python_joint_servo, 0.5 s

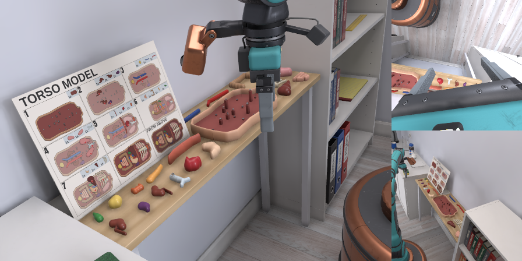R joints -45 0 96 0 84 41, 483 424 997, 0 0 -100, -7 100 0, 110. Camera 411 1032 1292, 29 -83 -47, -96 -26 -13
arm.servo_j([-0.787, 0.004, 1.671, -0.001, 1.468, 0.721])
arm.gripper.move(0.110)

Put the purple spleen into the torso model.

arm.servo_j([-0.647, 0.211, 1.415, -0.005, 1.510, 0.092])
arm.gripper.move(0.062)
